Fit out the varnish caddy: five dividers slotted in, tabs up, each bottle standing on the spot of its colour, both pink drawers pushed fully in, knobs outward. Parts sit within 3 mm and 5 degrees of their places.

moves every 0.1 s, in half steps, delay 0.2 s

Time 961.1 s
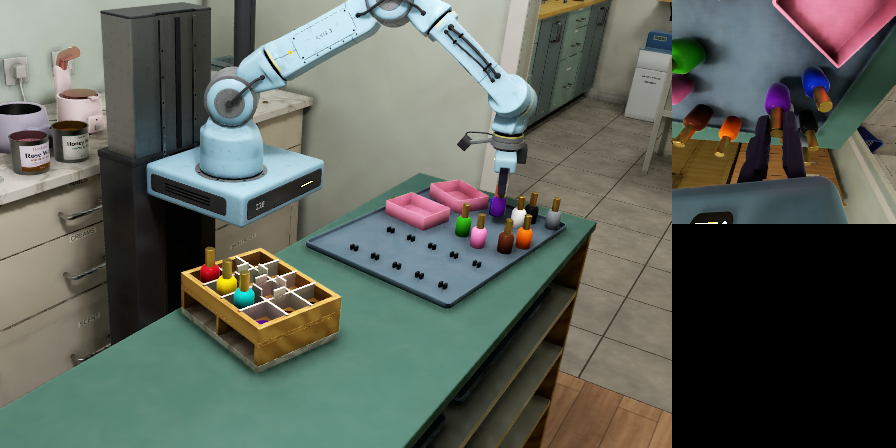C524 R601639623505600499522500598014e532548651

R442466426503512501500
R435484420500514500500
R431492416500518500500
R431492416500522500500e475480471
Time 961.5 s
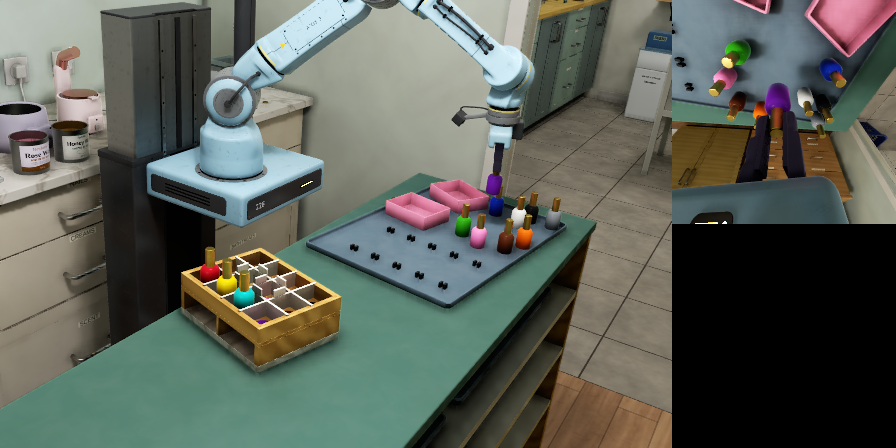C524 R592625612505600499526499597014e525539646

R431494414500522500500
R431494414500522500500
R431494414500522500500
R431494416500522500500
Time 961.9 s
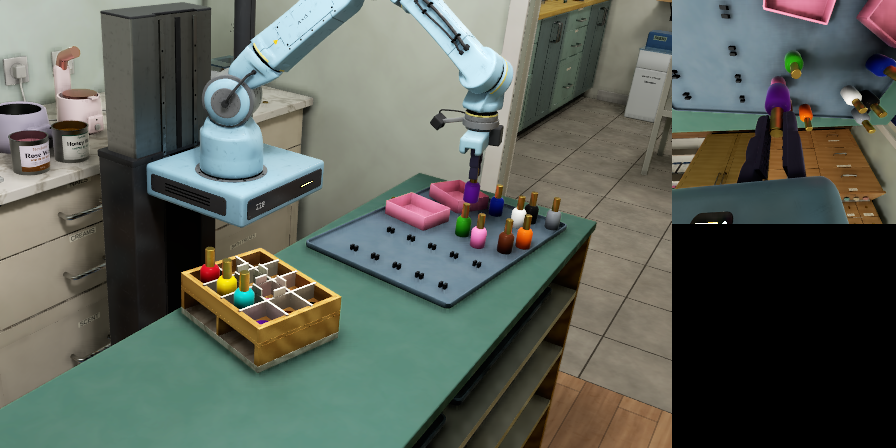C524 R575623592505600499542499591014e517533637

R429492415498524501500
R431492414498524501500
R431494414500522500500
R431494416500522500500e488504460
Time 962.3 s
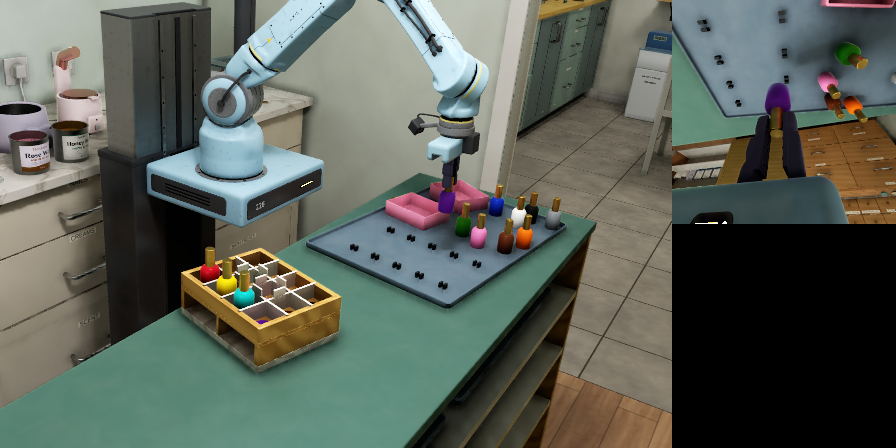C524 R562622576505600498555499583014e513532631

R431494416500522500500
R432494417500522500500
R431494414500524500500
R431492414500522500500
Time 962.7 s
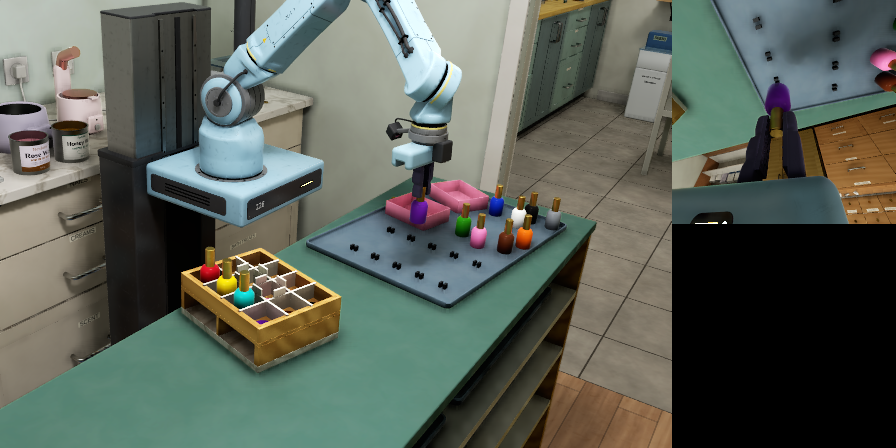C524 R546621555504600497570499572014e509532619

R432492417500522500500
R431494414498524501500
R431494416498522501500
R431494414500522500500
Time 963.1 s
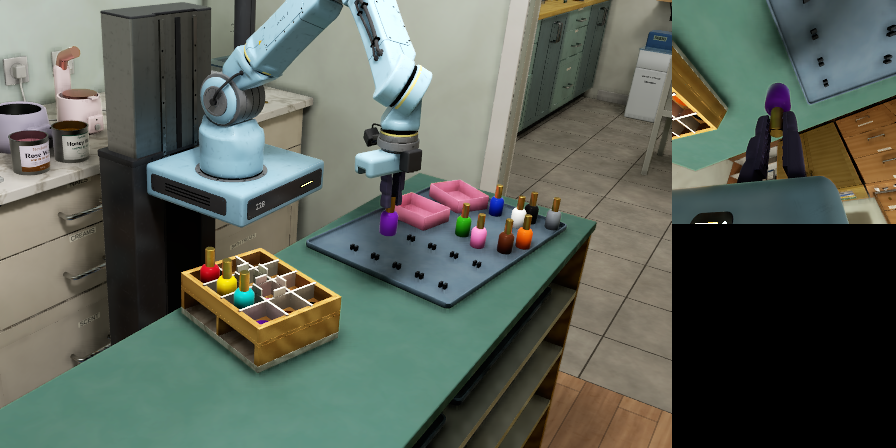C524 R532620539504600497580499560014e506535610

R431494416500522500500e483532442
R431494416500524500500e482536440
R434494417500522500500
R429492415500522500500
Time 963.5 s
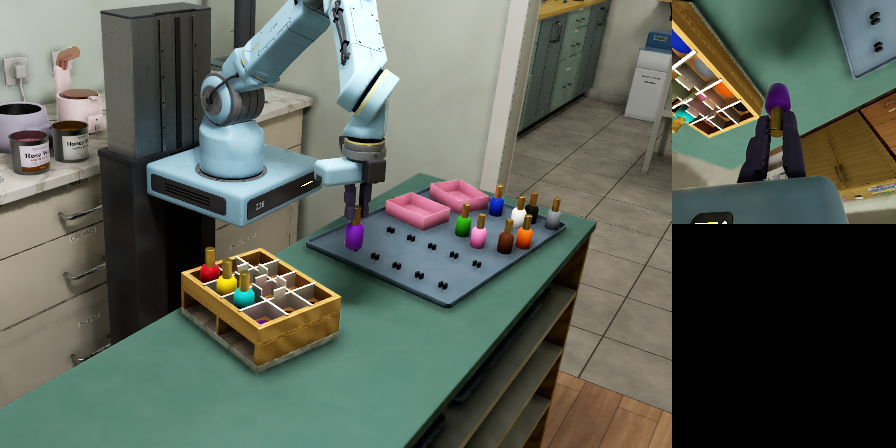C524 R517618520503600496589499546014e501540598

R429494415500522500500
R431494416498522501500
R432494417497518499500
R435496419499514498500
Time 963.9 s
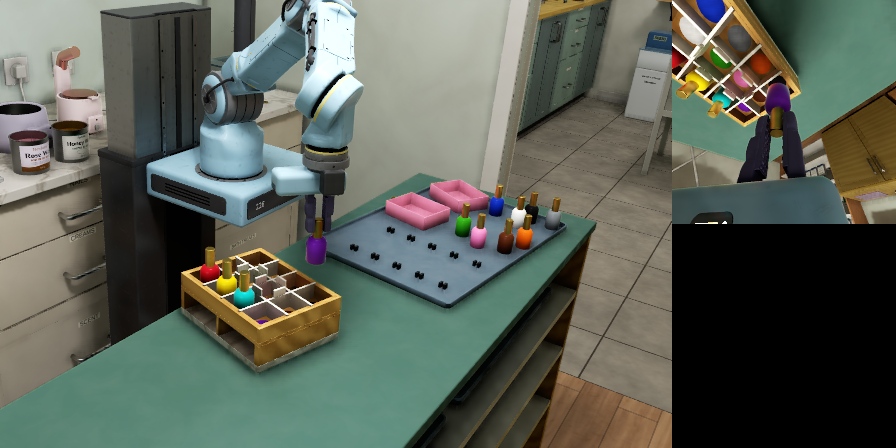C524 R500617500502600496596500528014e492552580

R447512433500508500500
R463530452500504500500
R481534475
R492528490
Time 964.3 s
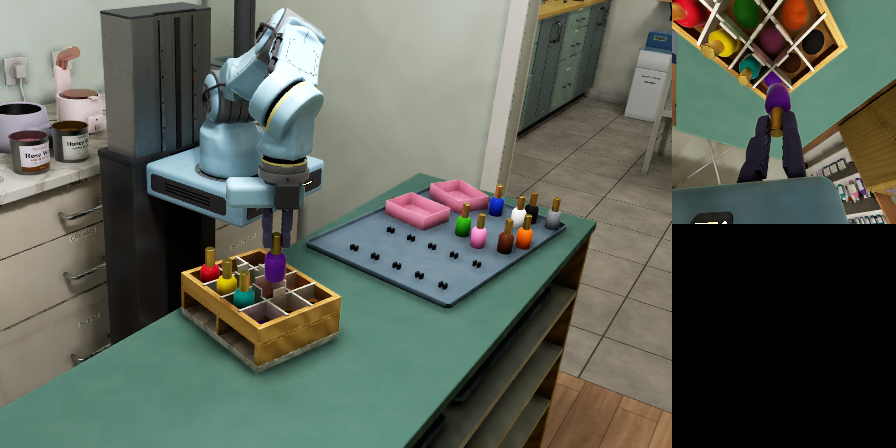C524 R489617485501600495598499520014e483563569

R500514500
R503504501
hold
hold
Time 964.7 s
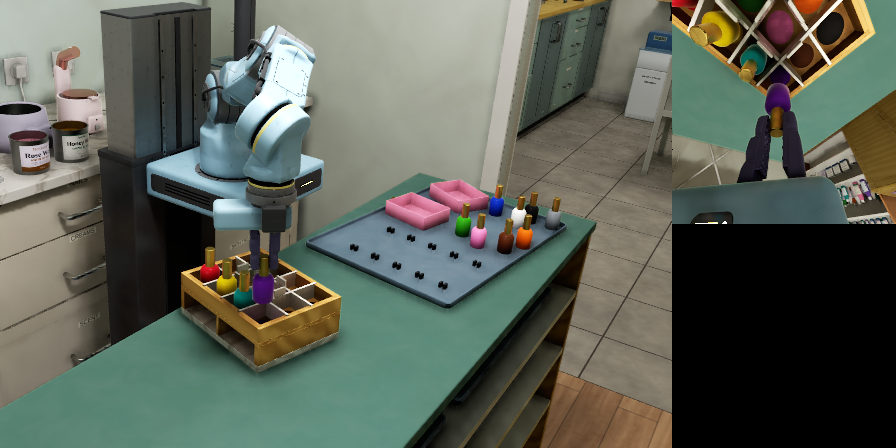C524 R486623482502600495598499519014e481567565

R501516502
R501532502
R503544501
R503546501498500501500
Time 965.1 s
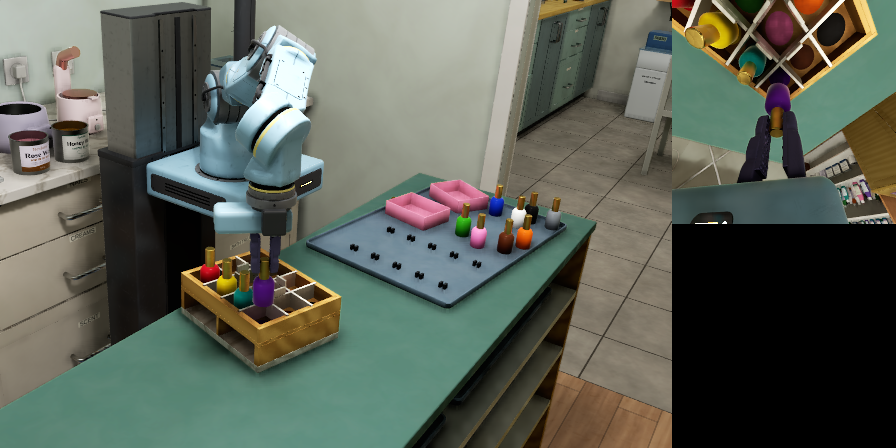C524 R486626482502600495598499519014e481568566

R500538500
R498522501
R498508501
R500502500
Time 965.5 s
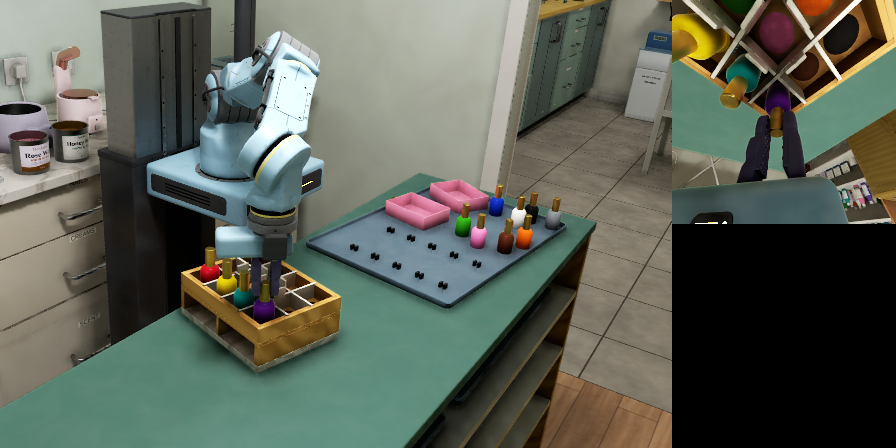C524 R487634482501600494598500519014e483570565

hold
hold
hold
hold
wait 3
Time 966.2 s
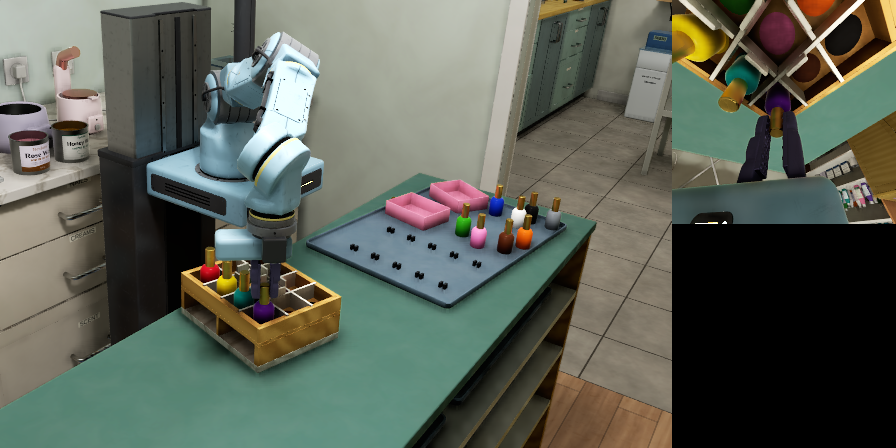C524 R486635482502600494598500519014e483570565

R499502498500500500512
hold
hold
hold
R500490500
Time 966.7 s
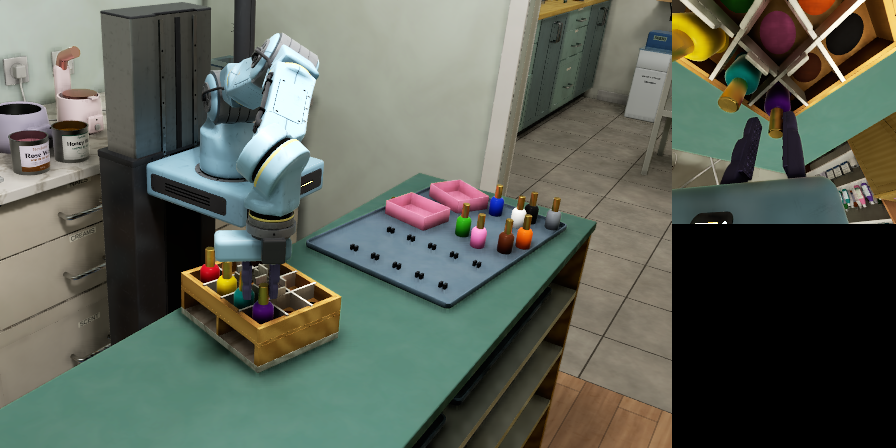C524 R486635482502600495598500519026e483570565

R501476502
R505460507
R515450516e514472518
R531456533500496500500e531458533
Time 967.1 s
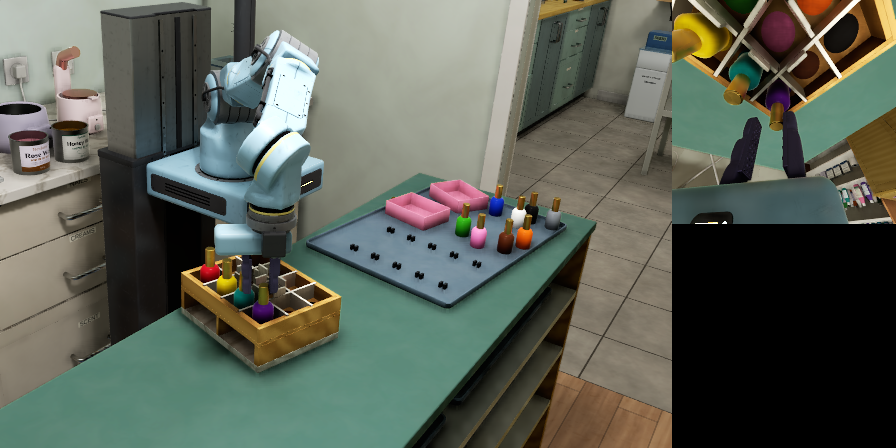C524 R486632482501600494598500519026e483569565

R554474558502492499500
R569492574502490499500
R574500580500486500500
R574504582501482502500
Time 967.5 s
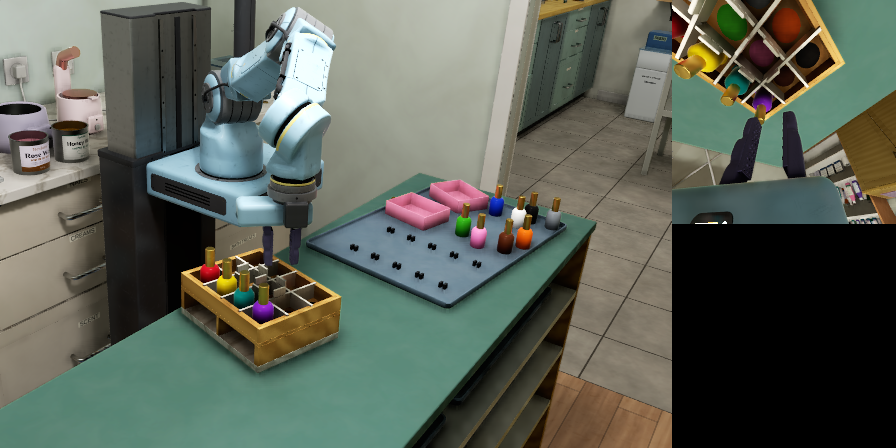C524 R495624491502600495597499523026e489560572

R572504581503480501500
R574504580503478501500
R574502582500476500500e537468560
R574502582500476500500e536472561
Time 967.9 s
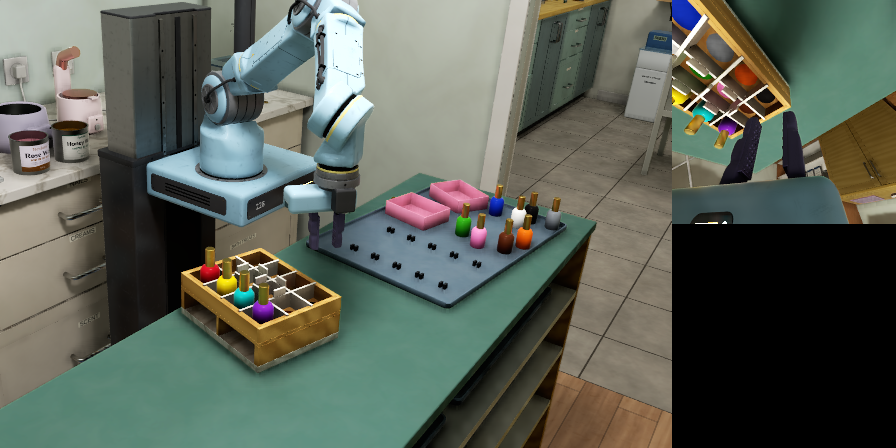C524 R511625509502600496593499536026e499549586

R573504578503478501500
R574504580503478501500
R574504582501478502500
R572502581500478500500
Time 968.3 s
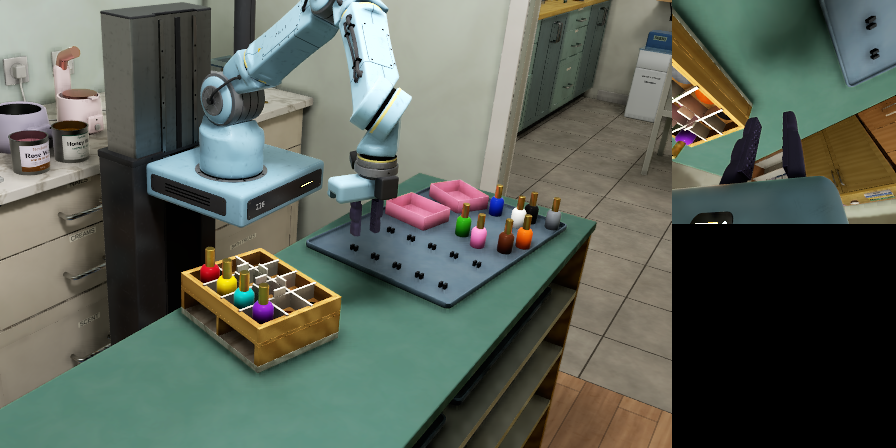C524 R527626526503600497586499551026e506543599

R573504578502478499500
R574504580503478501500
R574504582501478502500
R574502580500478500500e527496552
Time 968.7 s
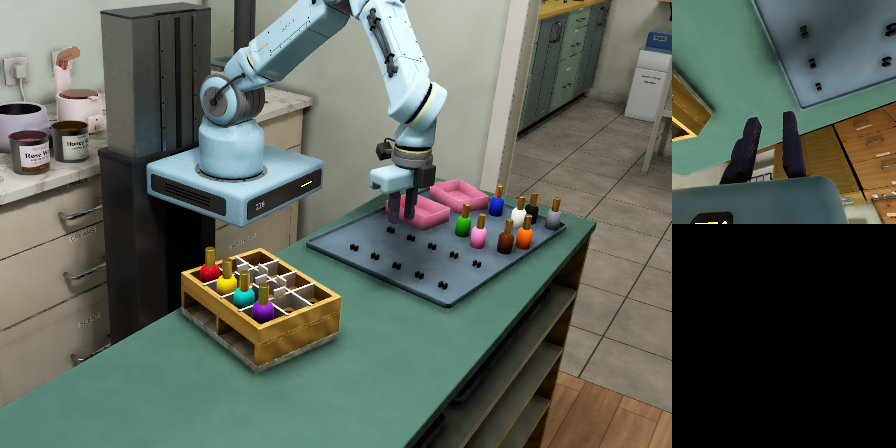C524 R543626544503600498576499565026e511539610

R573502578500478500500
R572504581501478502500
R572504581503478501500
R574504580503478501500
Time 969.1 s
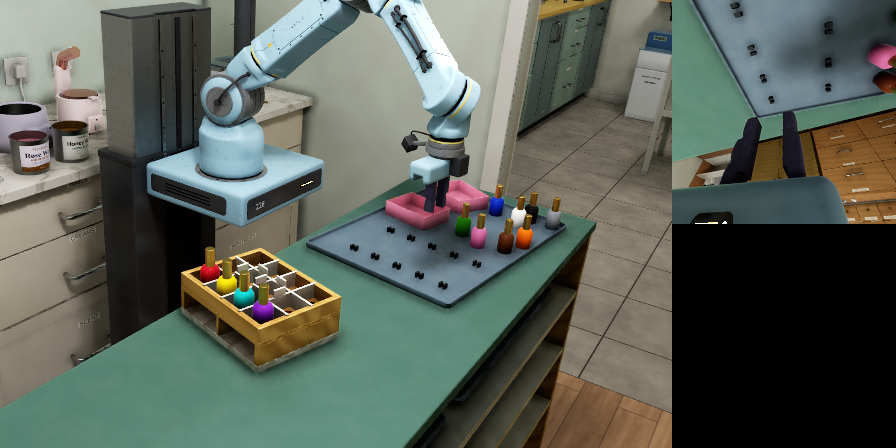C524 R559627562502600498564500577026e516538621

R574504580501478502500
R571504579500480500500
R574502580500478500500
R574504580501478502500
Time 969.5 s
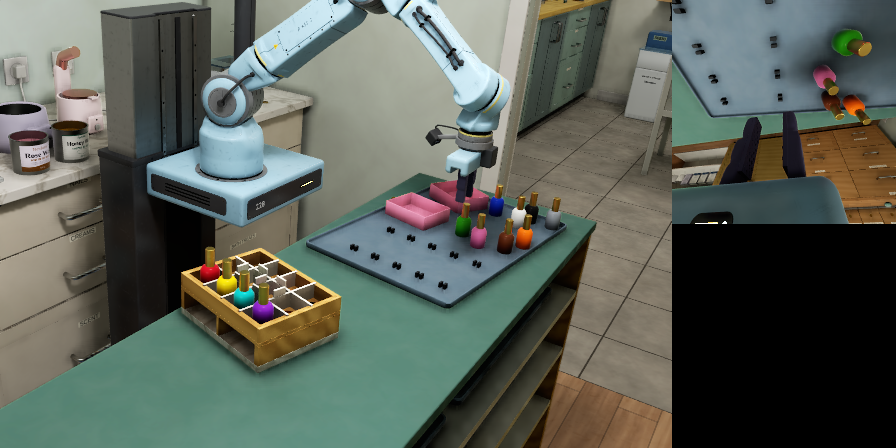C524 R574628579501600500551500586026e521539629

R574504582501478502500e531526539
R574504582500478500500e531528539
R574504582502478499500e531532535
R571504579502482499500
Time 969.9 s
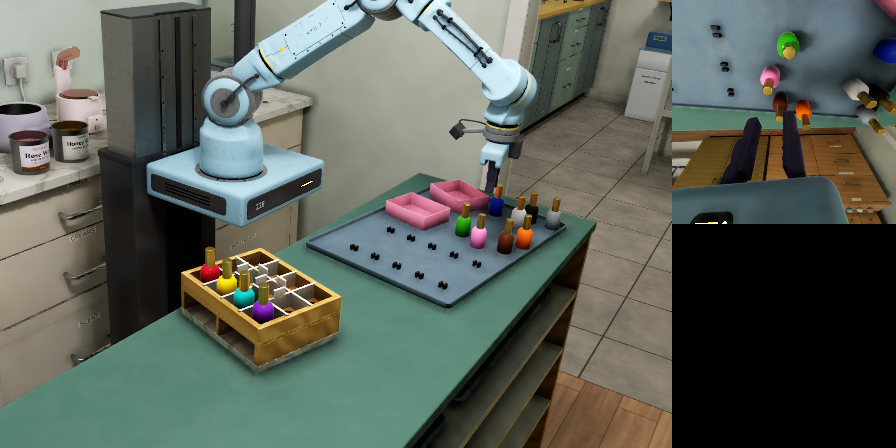C524 R590628597500600500536500593026e527544637

R571504579500486500500
R564508573500490500500
R553518556500494500500
R534526536
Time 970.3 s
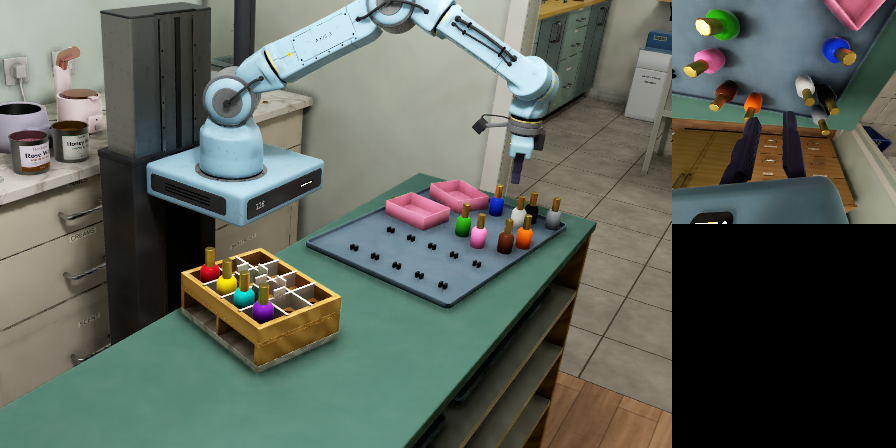C524 R606629614500600500523500597026e534551644

R516528519
R504520505
hold
R499504498
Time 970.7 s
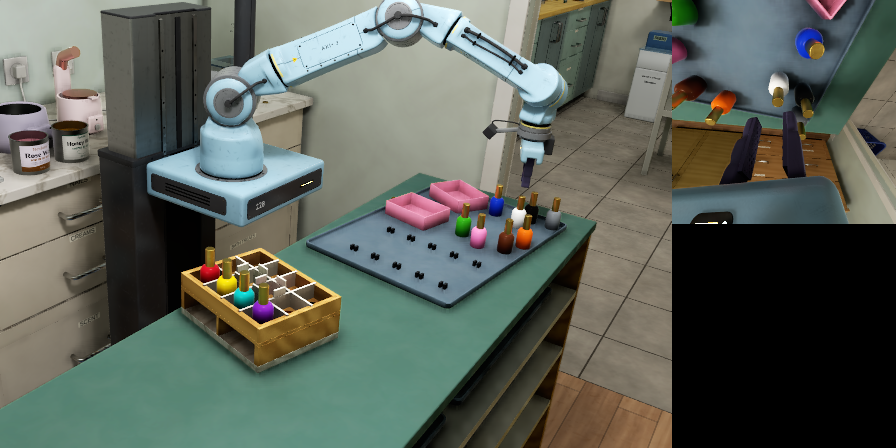C524 R612635621500600500522500598026e539559648

hold
hold
R501510502
R501520502
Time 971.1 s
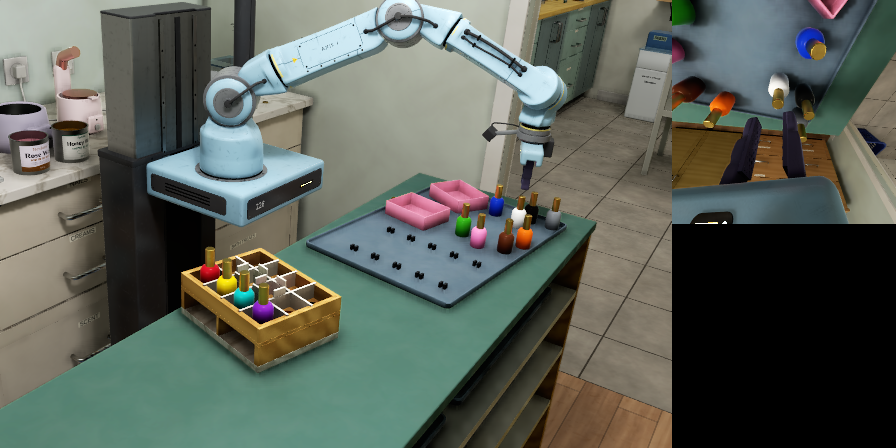C524 R612635621500600501522499598026e539559647

R501526502
R500524500
R499530498
R499534498
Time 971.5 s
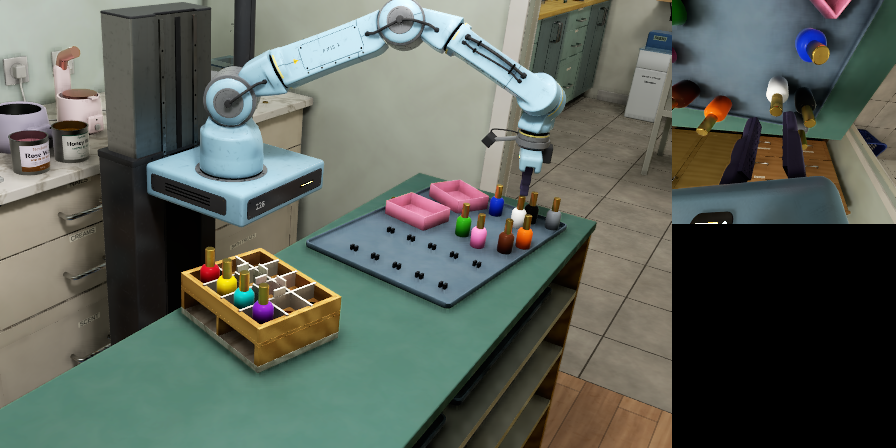C524 R612639621500600500522500598026e540560647

R499530498
R499520498
R499510498
hold
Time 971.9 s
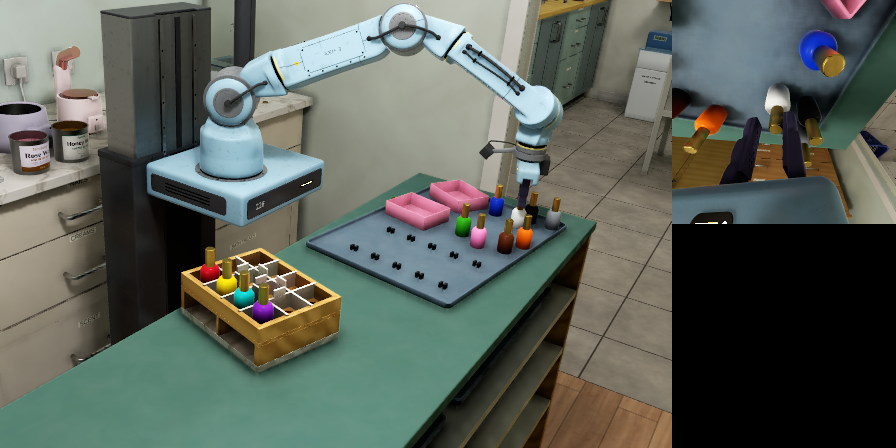C524 R612646621500600501522499598026e541563647

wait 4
R503498501
hold
hold
hold
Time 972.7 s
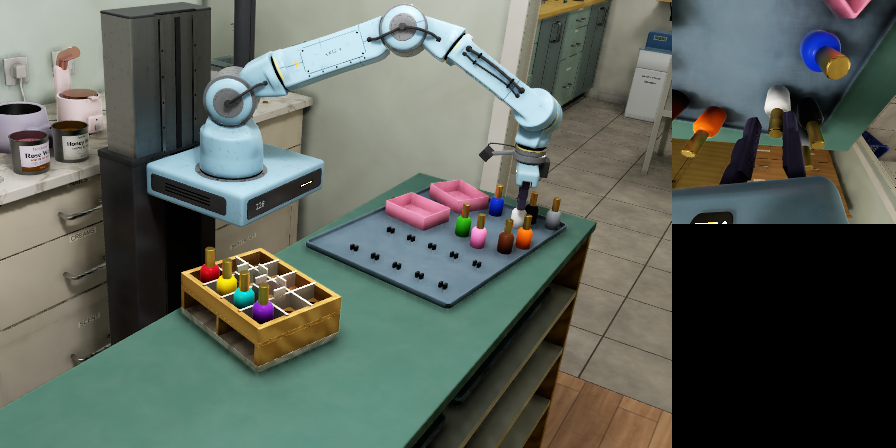C524 R612646620500600500522499598026e542564647

R500500500500498500474
hold
hold
hold
hold
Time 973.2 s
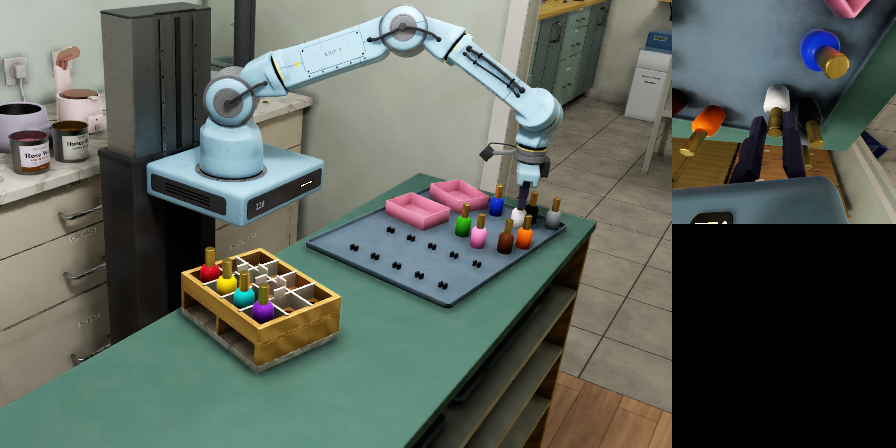C524 R612646620500600500521500598014e542564647

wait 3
R500490500
R500474500
R497448497
R493420494
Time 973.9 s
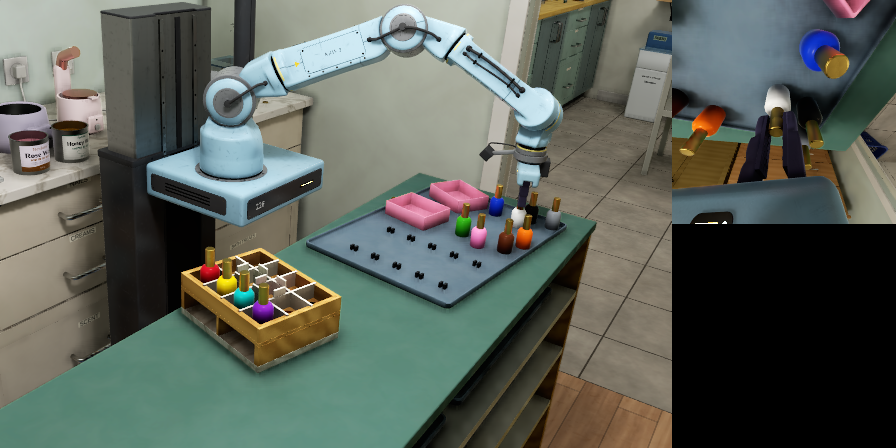C524 R612646620500600501521499598014e541564647

R477412481500504500500
R451430464500506500500
R429454447501510502500e457436489
R416476437501516502500e458442487
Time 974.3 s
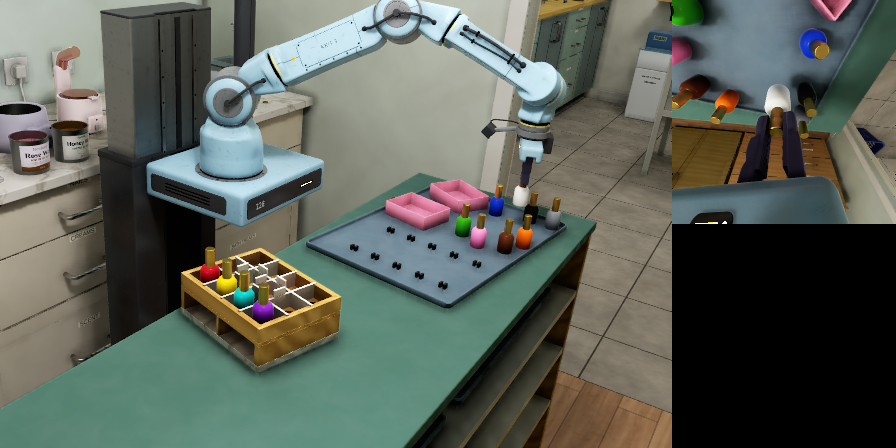C524 R610631619500600500522500598014e537556646

R412492432500520500500e456448483
R410494433500522500500e458454481
R411494435500524500500
R410494433500526500500
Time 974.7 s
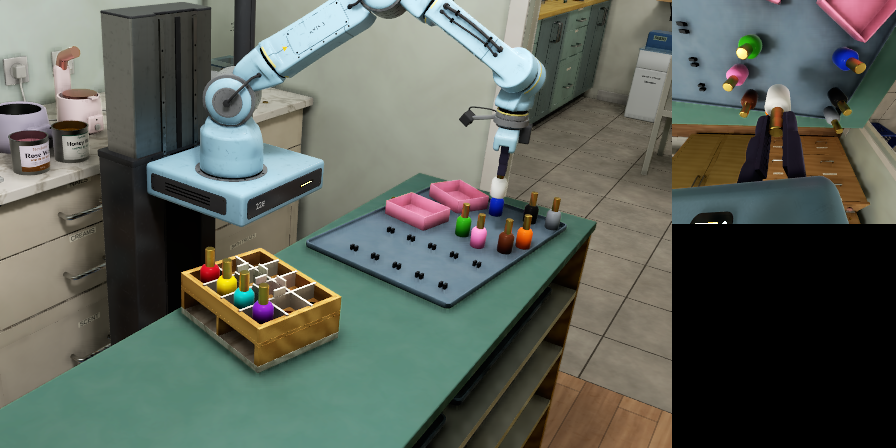C524 R593625606500600501533499594014e528542643

R410494433501526502500
R412494432501524502500
R410494433498524501500
R411494435498524501500
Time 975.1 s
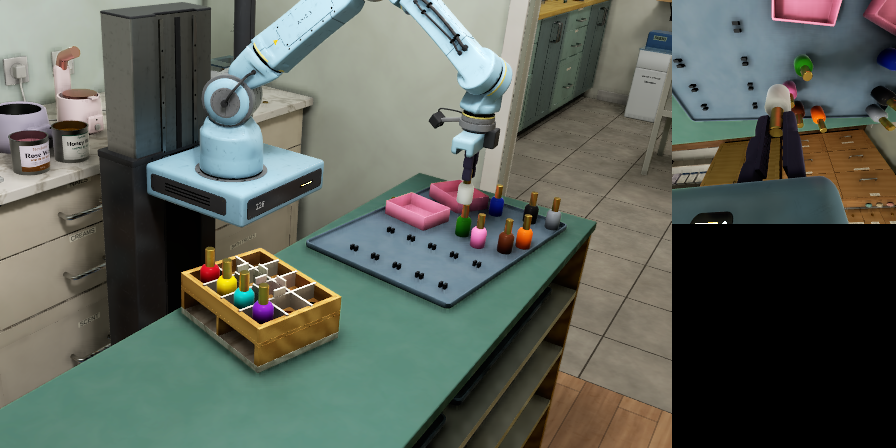C524 R573624592500600501550499587014e519534638

R413494434500526500500e472484474
R411496430500526500500e474488472
R413496434500524500500e475488469
R411494435500524500500
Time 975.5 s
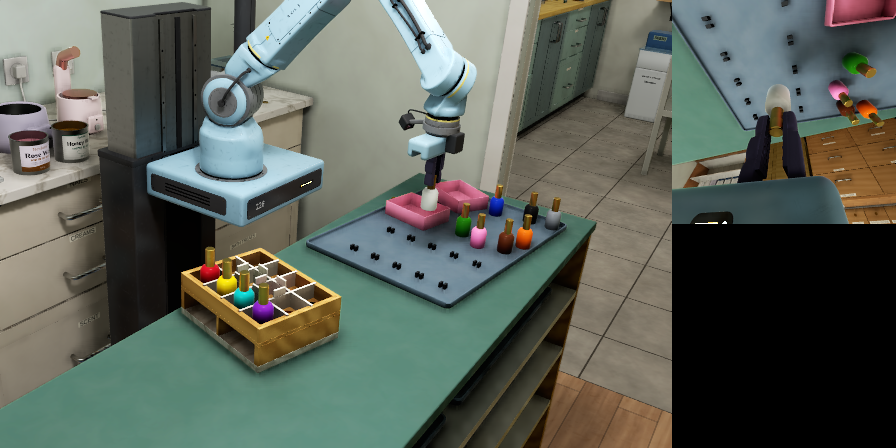C524 R554622577501600501566499576014e511529632

R410492433500526500500
R408494434501526502500
R410494433501526502500
R413496434500524500500
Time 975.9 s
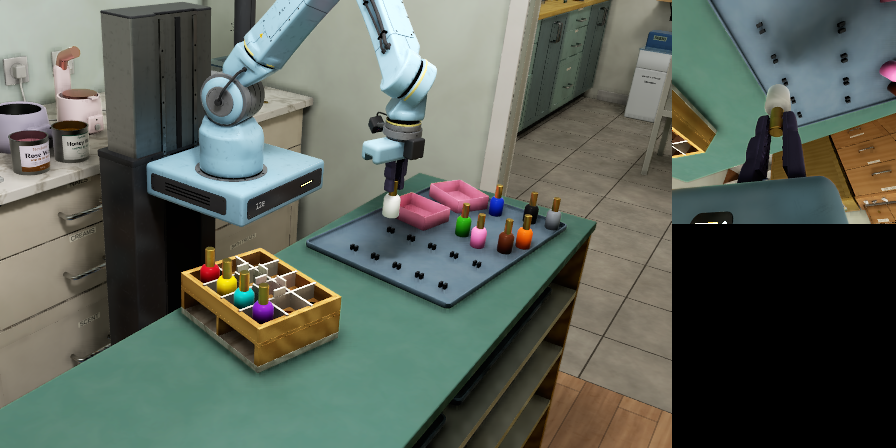C524 R535621563501600500578499562014e505527625

R411496435498524501500
R408494434498526501500
R409494431500526500500e481512454
R412494432500524500500e482516451
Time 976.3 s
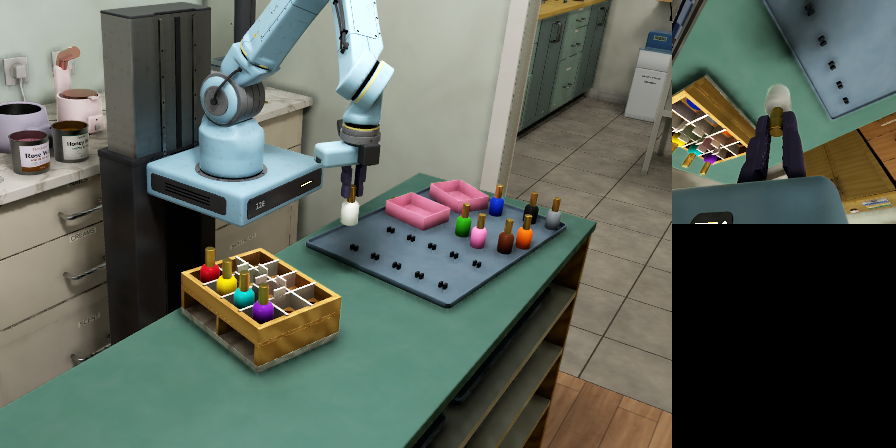C524 R515620548501600500589499546014e500527616

R413494434500524500500e478518451
R411494435500524500500
R408494432498524501500
R410494433498518501500
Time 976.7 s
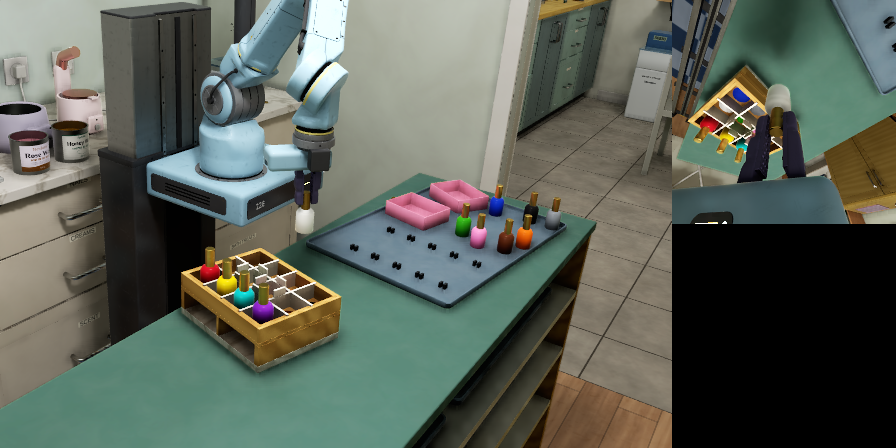C524 R496619534501600500596499529014e495530606

R420500442500512500500
R435512451500508500500
R459520467
R481524484500502500500
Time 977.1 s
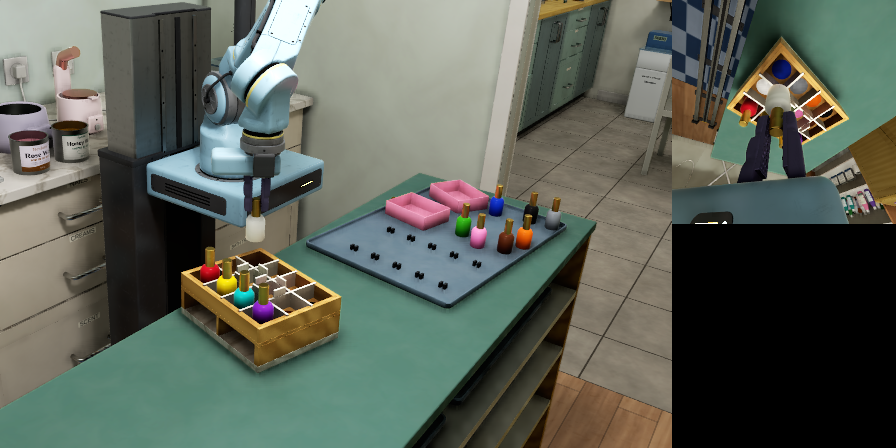C524 R477618520501600500599499515014e488535594

R494522496
hold
hold
hold
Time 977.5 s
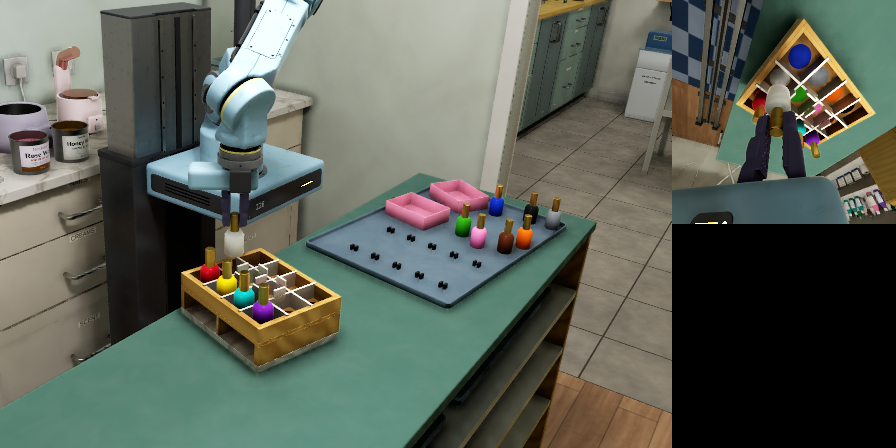C524 R471623515501600500599499513014e485539588

R501516502
R499532503
R498544501499500498500
R500548500
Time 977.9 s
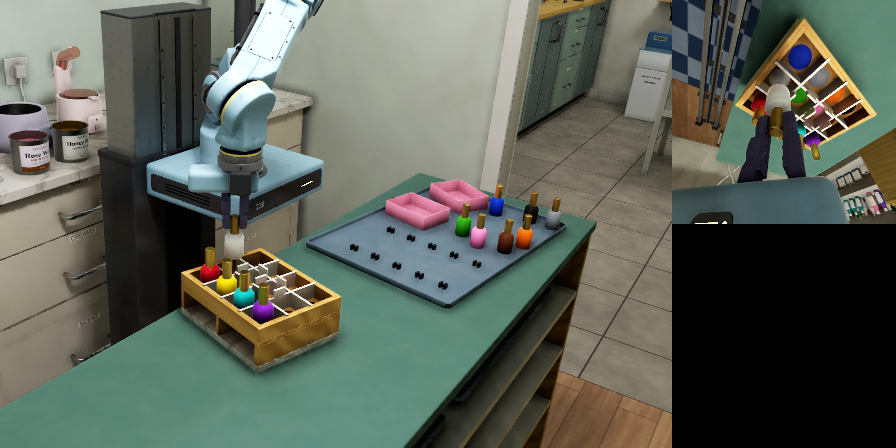C524 R471624515501600500599499513014e486539588

R500538500
R500522500
R500510500
hold
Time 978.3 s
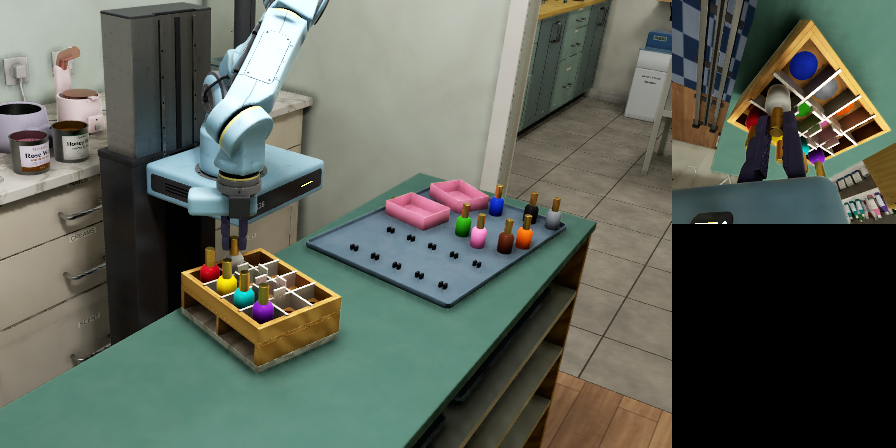C524 R471634515501600500599499513014e486542585

hold
R500500500500500500512
hold
hold
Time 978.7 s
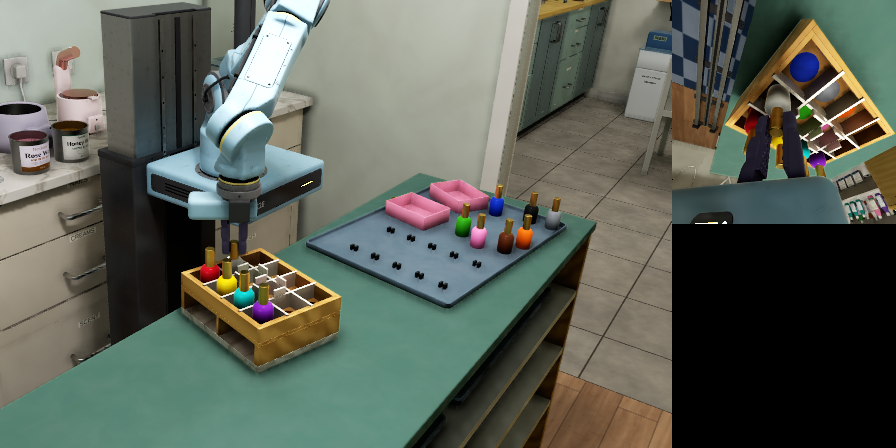C524 R471635515501600500599499513014e486543584

hold
R500492500e506500504
R503476501
R509460505
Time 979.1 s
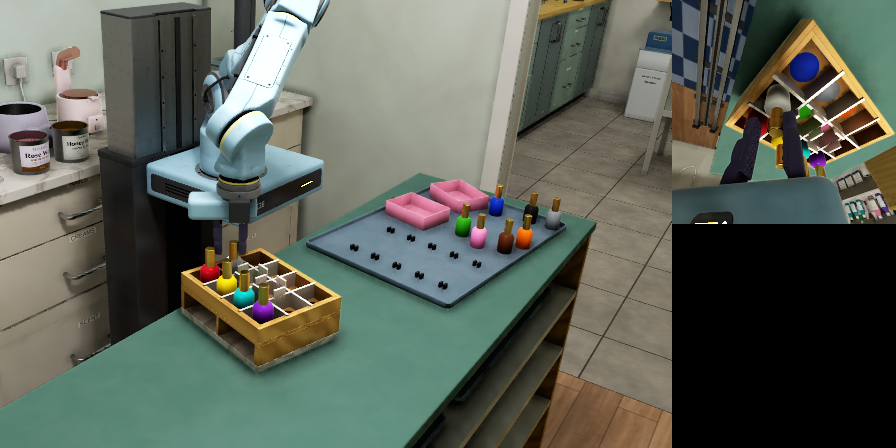C524 R471635515501600500599499513026e487543584

R516448513
R535458529500496500500
R561478549500488500500
R578494564500482500500
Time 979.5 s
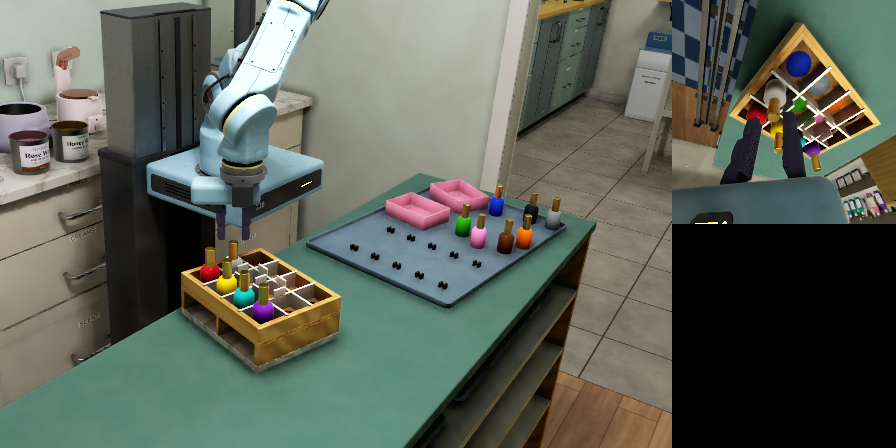C524 R473627517501600500599499513026e487539588

R585502571500478500500
R584506569500476500500
R584506569500474500500e533482554
R584504569501472502500
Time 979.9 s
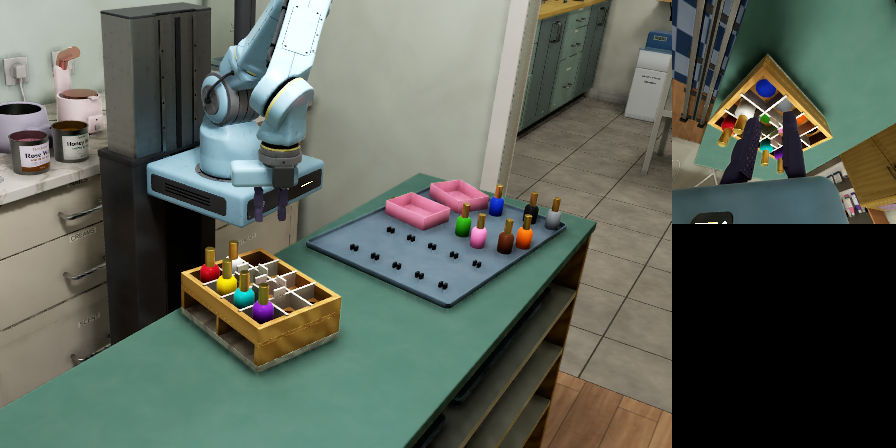C524 R488624529501600500597499525026e492533600

R584504569501472502500
R583504568502474499500
R583504568502474499500
R584504569500474500500
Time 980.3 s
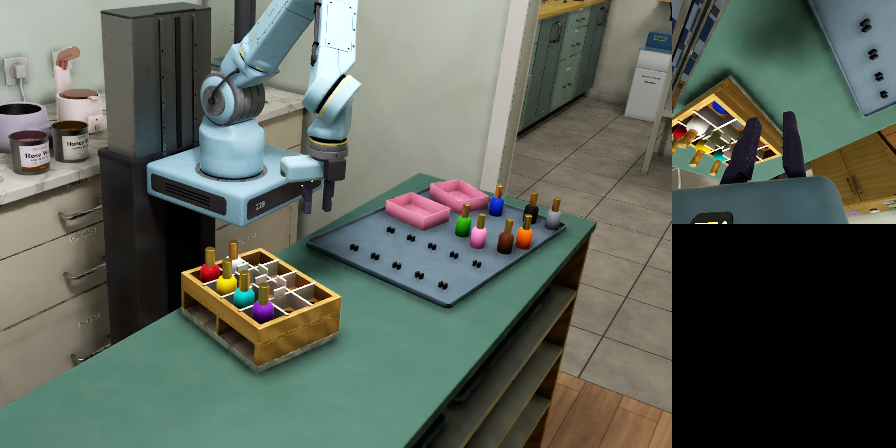C524 R507626544501600500590500544026e499529612

R584504569500474500500
R584506569500474500500
R586506569500474500500
R584504569500474500500e528506543
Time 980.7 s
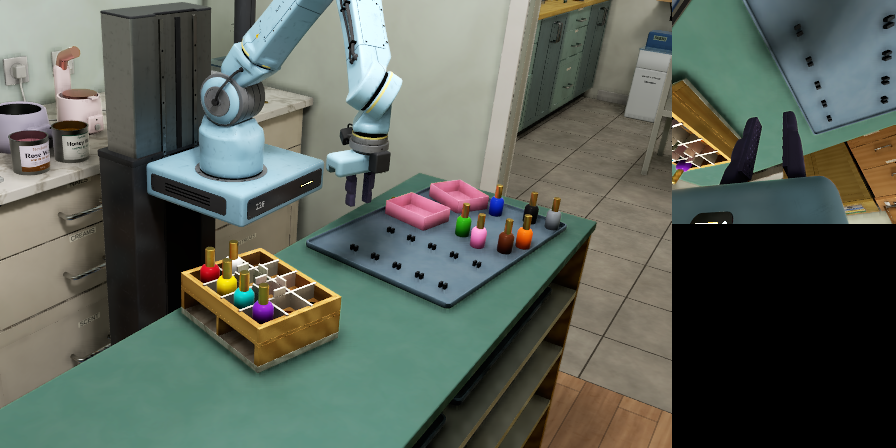C524 R525626559501600500579499561026e503527621

R584504569500472500500
R585506571500472500500
R583504568500474500500
R584504569500474500500
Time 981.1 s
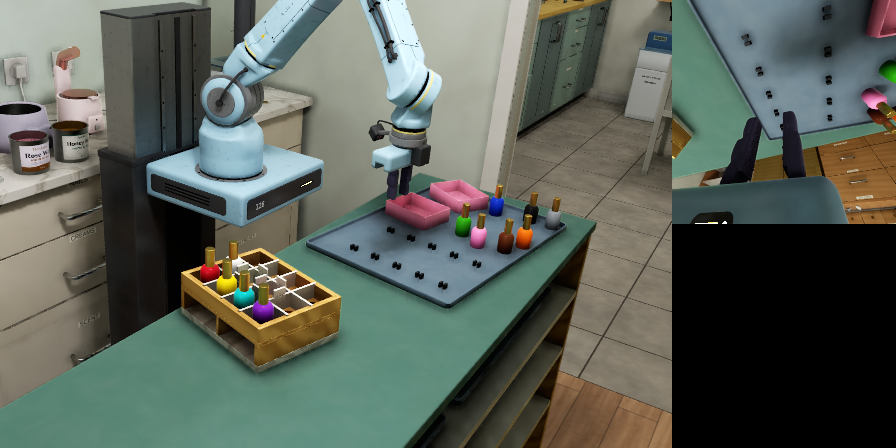C524 R543628575500600500565500576026e509528630

R584504569500474500500
R584506569500476500500
R583504568500478500500
R575510562502484499500e536526531
